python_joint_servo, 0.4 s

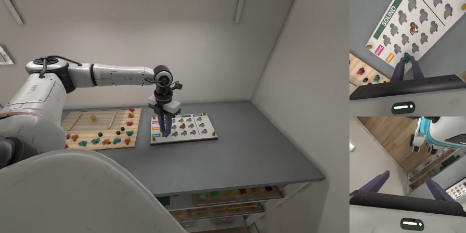R joints -8 136 51 107 -34 102 -130, 292 -231 383, 0 0 -100, 0 100 0, 128. L joints 101 73 -106 107 -89 84 42, 419 384 53, 0 0 -100, 14 -99 0, 23. Torso joints 326. Base. Head 43 39. Camera 133 58 486, 57 53 -63, 68 -73 0
right.servo_j([-0.144, 2.377, 0.896, 1.870, -0.586, 1.787, -2.276])
right.gripper.move(0.128)
left.servo_j([1.756, 1.267, -1.850, 1.863, -1.549, 1.462, 0.732])
left.gripper.move(0.023)
torso.move(0.326)
base.move(0.000, 0.000, 0.000)
head.move(0.750, 0.681)

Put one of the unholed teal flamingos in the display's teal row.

left.servo_j([1.729, 1.270, -1.859, 1.863, -1.567, 1.431, 0.730])
left.gripper.move(0.000)
